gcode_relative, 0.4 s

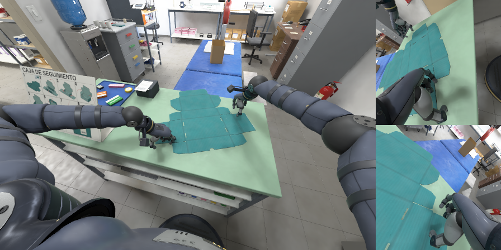R 718 -83 41, -16 -4 -99, 95 26 -17, 41, tips 15 8 117, 15 85 118, 6 44 74, -10 41 66, -22 39 59. L 409 229 14, -10 12 -99, -64 75 15, 42, tips 15 -8 117, 15 -85 118, 6 -44 74, -10 -40 67, -22 -39 60. Base. Head 16 49. Camera 126 23 534, 63 19 -75, 28 -96 0

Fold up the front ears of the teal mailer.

T1 G91 G1 X1.0 Y0.6 Z-23.6 A0.3 B0.0 C-0.5 S41.5
T2 G91 G1 X0.0 Y0.0 Z0.0 A0.0 B0.0 C0.0 S41.8
T2 M100 (index) 0.4 0.2 0.9
